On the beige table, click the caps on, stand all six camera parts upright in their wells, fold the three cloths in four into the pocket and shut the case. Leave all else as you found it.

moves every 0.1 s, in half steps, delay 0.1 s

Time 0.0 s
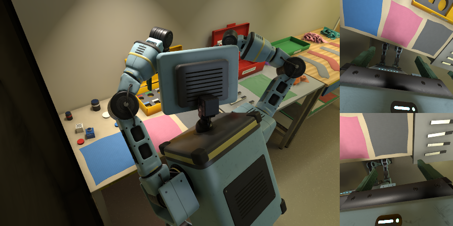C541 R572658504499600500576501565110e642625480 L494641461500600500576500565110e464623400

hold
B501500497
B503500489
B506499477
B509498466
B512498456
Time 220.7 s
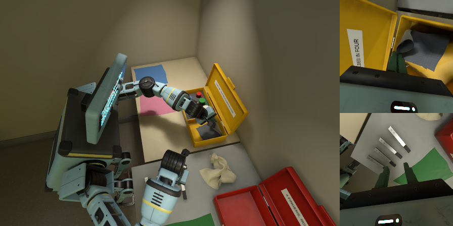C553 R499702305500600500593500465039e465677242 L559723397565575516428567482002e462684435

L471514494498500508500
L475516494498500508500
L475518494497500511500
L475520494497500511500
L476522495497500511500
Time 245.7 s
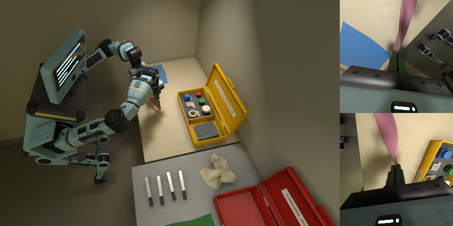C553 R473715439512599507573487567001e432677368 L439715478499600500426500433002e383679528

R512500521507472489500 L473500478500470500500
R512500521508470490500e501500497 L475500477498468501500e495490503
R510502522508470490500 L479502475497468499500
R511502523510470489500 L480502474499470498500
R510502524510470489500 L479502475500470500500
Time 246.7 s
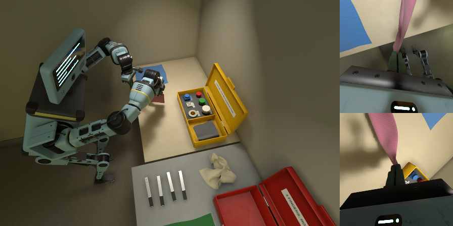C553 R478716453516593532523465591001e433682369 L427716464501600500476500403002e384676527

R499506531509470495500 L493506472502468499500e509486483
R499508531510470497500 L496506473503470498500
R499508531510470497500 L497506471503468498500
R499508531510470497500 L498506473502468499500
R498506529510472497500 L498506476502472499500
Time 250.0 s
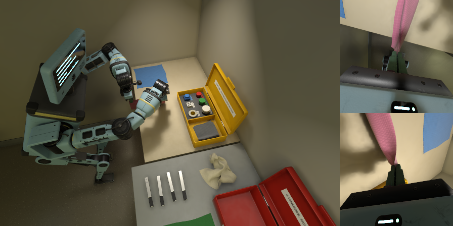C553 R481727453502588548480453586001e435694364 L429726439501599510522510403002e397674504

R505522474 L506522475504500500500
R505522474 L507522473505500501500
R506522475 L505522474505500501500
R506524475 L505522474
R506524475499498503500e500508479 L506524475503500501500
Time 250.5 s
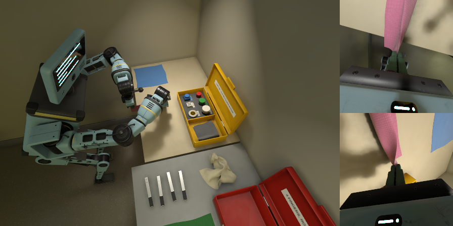C553 R483733446502588548480453586001e436698357 L430733432500599515522515404002e401677495

R506522475 L506524475505500501500
R507520473500500500500 L506522475505500501500e508502463
R505522474 L506520475504500500500
R506522475 L506520475504500500500
R506524475 L506522475504500500500
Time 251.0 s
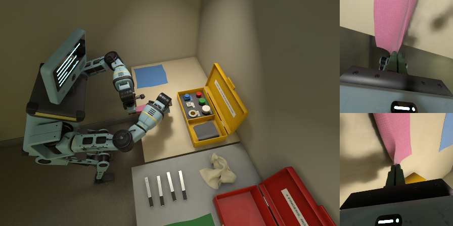C553 R485739439500588548480453586001e436701352 L432739425499598519522519404002e403679485

R508524474 L506524475505500501500
R506522475 L505522474
R505520476 L505520476504500500500
R504516479 L505516481
R504512486 L504512486503500501500
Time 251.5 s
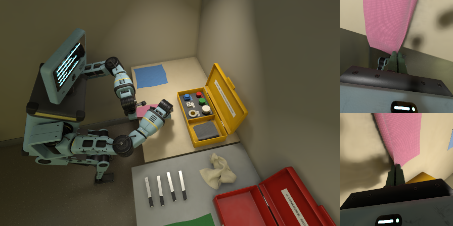C553 R486745432500588548480453586001e436705347 L434745419498597523522523405002e405683476

R502508492498500501500 L502508492
hold
hold
hold
R500500500500500500514 L502500499500500500514
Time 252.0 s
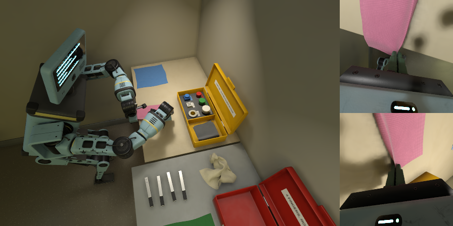C553 R487747431500588548480453586001e435705346 L434746417498597524522524405002e405683475

R502500499500500500508 L502500499500500500508
R501498497 L501498497
R501498497497500499500 L501498497500500500504
R501498497497500499504 L501496497
R501498497497500499505 L501496497
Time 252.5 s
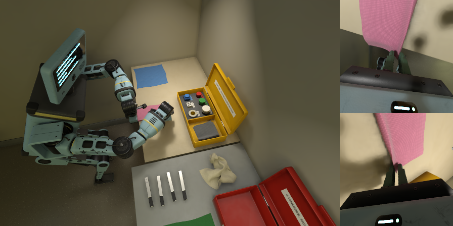C553 R487746430500589547480454587013e436705346 L434746417497597524522524405014e405683474

R500496493497500499500 L501496495
R502494492496500500500 L502496492
R503494489495500499500 L503496489498500501500
R503492489494500497507 L504494486497500499508
R504490486492500498500 L504490486495500499500
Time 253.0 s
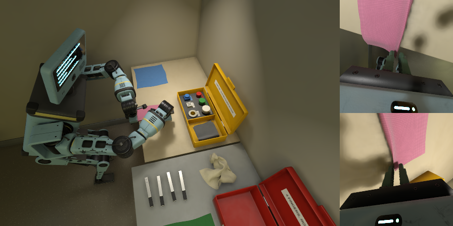C553 R488745428502591542479459589021e436703346 L435745414497597523522523405014e405683472

R502484487487500498504 L502484487494500497512
R501478490485500497500e501470513 L502478492491500493500
R500472493485502497500e502462515 L502474496489502493504
R495468491486506499500e502466511 L499474503490508492500
R493466488485512502505 L497476506496512489504
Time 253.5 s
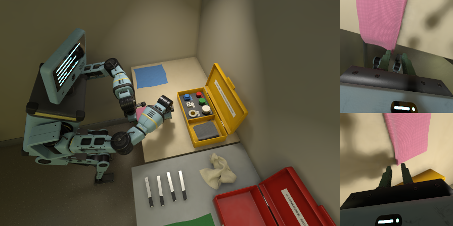C553 R488739425504595530481471594025e436695349 L435739413503599515520514403030e404680476

R489464481486520504500 L494482510501518486500e493472523
R486468476487526505500 L492490514504524486504
R485470474487528505500 L493494516507526484500
R484474472490530506505 L493496516509526483504
R484472472490530506500 L493496516509528483500
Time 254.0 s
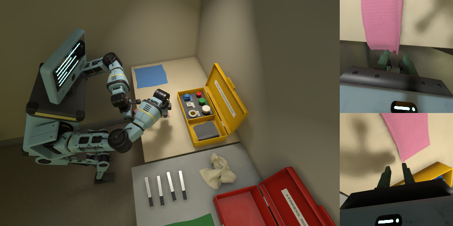C553 R484730418506598518505482598035e435688347 L434735416521596516501516401042e402674482

R483472471490530506500 L493496516510528485504
R481470472491530508500 L491496517510528485500
R481472472489530509504 L491496517509528483504
R482470473488530507500 L493496516509528483500
R482472473490530506500 L492496514510526485500e490478518
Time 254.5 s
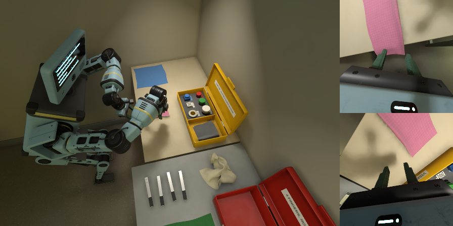C553 R479722410504600506535493594039e434683344 L432734420541590516478526406050e400671488

R481474467492530507500 L492496514511526487500
R479474464492530507500 L493498511513526486503
R475476461493528504500 L494502510517524485500
R472476456497528502500e487480454 L495504507520522486500
R469478451498528501500 L494508506521520488500
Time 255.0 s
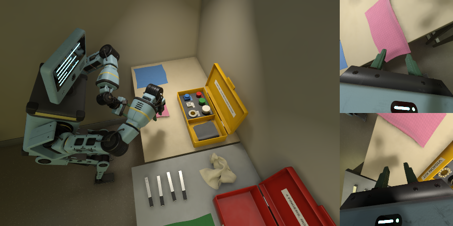C553 R473715400501600500560500580039e432678336 L430734424556581516461543418053e398666489

R468480449500528500500 L494508506522520487504
R468480449500526500500 L496510505524520486500
R468480449499526503500 L496508505522520487500
R466480450499528503500 L496508505523520489500
R471482454500526500500 L496508505523518489500
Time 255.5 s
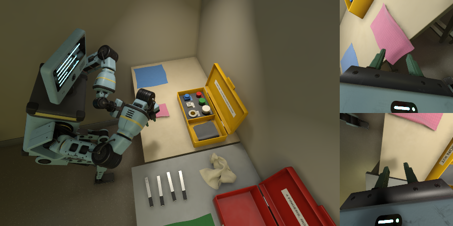C553 R464710386500600500579500562039e427677321 L428737425569569520454564438057e398664483

R481488472500516500500 L497506502514512492500e506510490
R494496490 L498502501503504498504e514538513
L501502502500500500500e518548522
R501502502 Le517552520
R499500498 Le515554517
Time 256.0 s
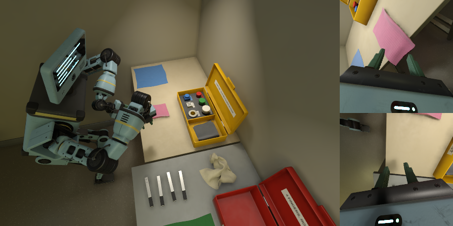C553 R462708382500600500583500556039e425676317 L428738425572566521453569445061e401672485

R487494482500510500500 L498502501509506495500
R473486462500522500500 L496506505517514490500e499490482
R465482451500528500500 L495508503522518487500
R462484451500530500500 L496514500523518489503
R458488453498530501500 L498518501522514490500
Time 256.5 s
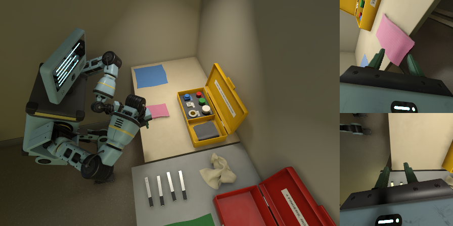C553 R455705373501600500592499539039e420676308 L427740426580556521454580462065e402674481

R454490453499532503500 L500520500521512488495
R449492453501532502500e462500451 L500520500521510488500e504516467
R449494453500532500500e458500453 L498522501522510490500e509530472
R455494459498530501500e465504460 L498520501520508491500e510540485
R461496465499526503500e469506467 L500518500516506491500e508542490
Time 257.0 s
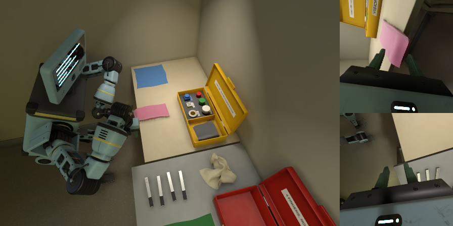C553 R442703360501600500600499509039e410677295 L427745426588543522460590483060e404679474

R472496472501520502500 L500514500512506493500e508526490
R482498481500512500500 L500508500509504495500e501514490
R490498492498506501500 L500504500
hold
hold
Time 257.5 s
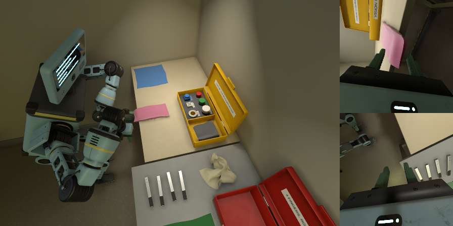C553 R437702356500600500600500498039e406678291 L427747426590538523463593490060e405683472

hold
L502506499
L504512502
L510516506
L516518507500500500503
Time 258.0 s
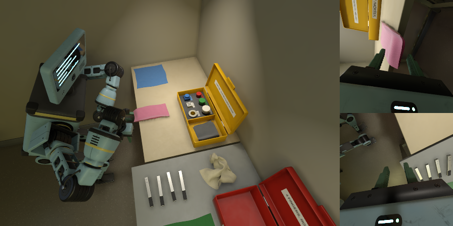C553 R438702356500600500600500499039e406678291 L428750427590538523463593490060e405685472

L525514506
L530506508500500500492
L531502510
L528498509500500500489
L519494505
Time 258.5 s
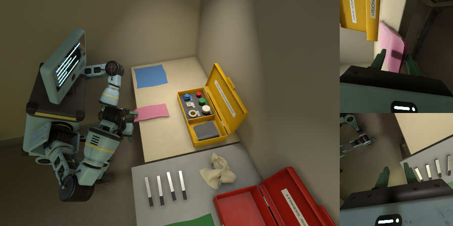C553 R438702356500600500600500499039e406678291 L436751429590538523464593490048e405684476

L510492501501500502493
L502490499e499486498
L497488499500500500492
L495490499
L493490500500500500492
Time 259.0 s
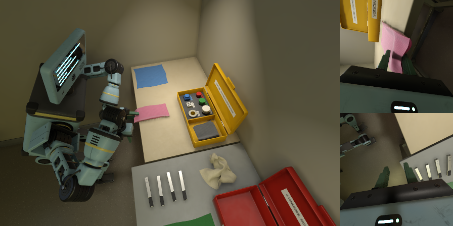C553 R438702356500600500600500499039e406678291 L436749429590538523463592490033e404682476

L493490500
L492490498500500500493
L494492497
L495496499500500500493
L495500499
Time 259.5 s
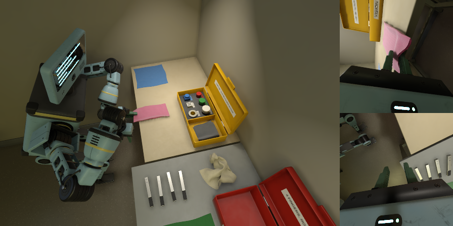C553 R438702356500600500600500499039e406678291 L434747428589538523463592491011e404681476

L495502499500500500496
hold
L497504499500500500495
L495504499
L495504499
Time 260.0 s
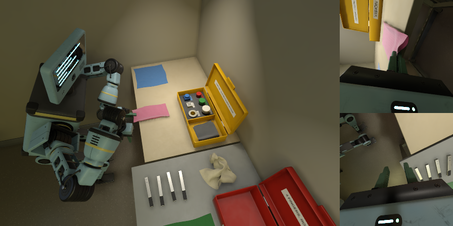C553 R438702356500600500600500499039e406678291 L433747428589538523463592490002e404682475

hold
hold
L500502500
hold
hold
hold
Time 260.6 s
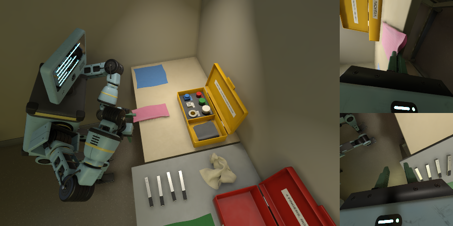C553 R438702356500600500600500499039e406678291 L433748428589538523463592491002e405682475

L500496500
L503492501499500503500
L508488502498500508500
L511482503497500511500
L514476504496500514500
L516470504496500516500e489468532
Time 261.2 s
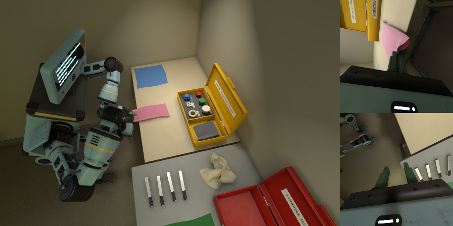C553 R438702356500600500600500499039e406678291 L435744428587544522457590489002e403678481

L517466506494500517500
L519462505494500517500
L522460506496500516500
L522456506496500516500
L523450507496500516500
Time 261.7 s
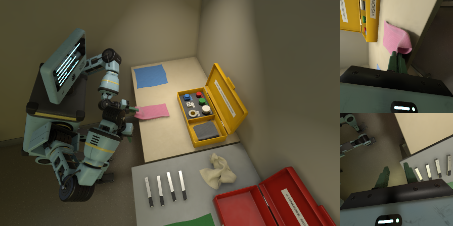C553 R438702356500600500600500499039e406678291 L440734430579559520443581486002e400670491

L524446509495500515500
L524444509496500514500e481470527
L524444509496500514500e482470520
L526444508496500514500
L523446507496500514500
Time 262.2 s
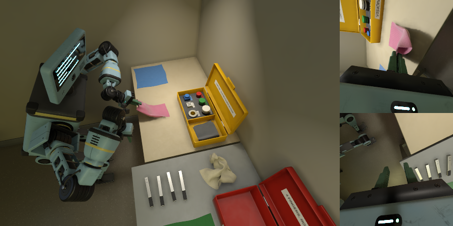C553 R438702356500600500600500499039e406678291 L446719432570570518433572483002e395663497

L523442507497500511500
L520440507496500509500
L516440507498500508500
L511440507500500507500e498498504
L507438505e498498501
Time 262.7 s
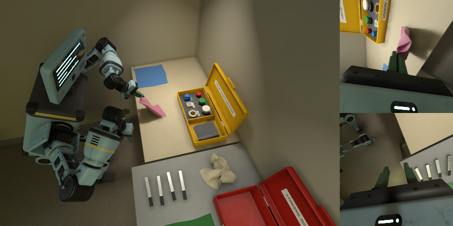C553 R438702356500600500600500499039e406678291 L452703434562577516426564481002e393660499

L507438505499500503500e492484498
L504434502
L502434503
L505436504498500501500
L505436504499500503500
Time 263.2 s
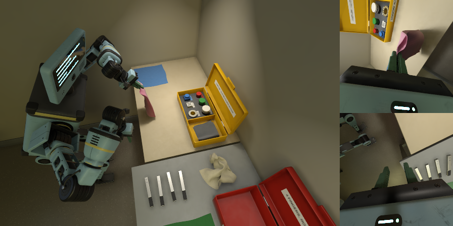C553 R438702356500600500600500499039e406678291 L453685435561578515424563481002e390655497

L504438502
L502442503
L502450503500500500500
L502460503e488480488
L503472501498500501500
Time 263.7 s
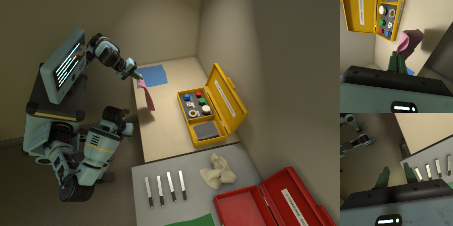C553 R438702356500600500600500499039e406678291 L454670436560579515423561481002e388649494

L503482501
L500492500
hold
hold
hold
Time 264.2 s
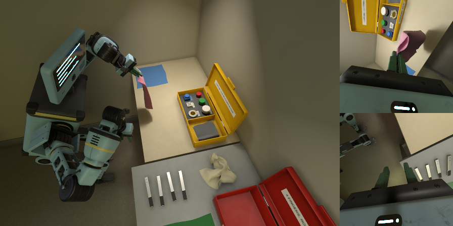C553 R438702356500600500600500499039e406678291 L454667436559579514423561480002e387648493

hold
B502498500
B504494500
B507489500
L503502498501500502500 B510484500
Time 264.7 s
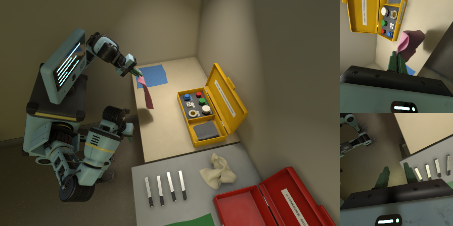C553 R439702355500600500600500499039e408678289 L456666435560579514423561480002e389648491

B513480500
B516476500
B518472500
B520470499
B521468499
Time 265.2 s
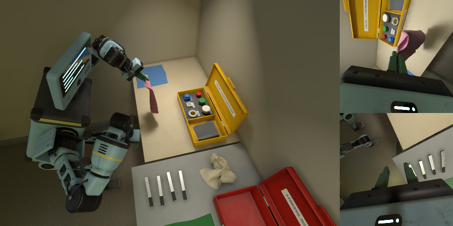C553 R450702344500600500600500499039e420678278 L467667425559579515423561481002e401648480

L500500500 B522466500
B523464500
B524463500
B524463500
B524464500
